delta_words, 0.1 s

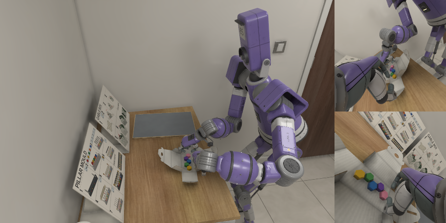R 94 916 994, 0 98 22, -100 0 1, 16, tips 17 25 107, 17 69 108, 7 43 75, -10 40 66. L 135 801 756, -1 99 14, 9 14 -99, 10, tips 18 -29 106, 18 -65 108, 6 -43 74, -10 -40 66. Base. Camera 948, -2 54 84, 100 3 0

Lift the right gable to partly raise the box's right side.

R up 3 tipaway 0 open 2t500498499i500502500m500500499r500500499 L right 0 open 1t500500500i500500500m500500500r500500500 B500500500
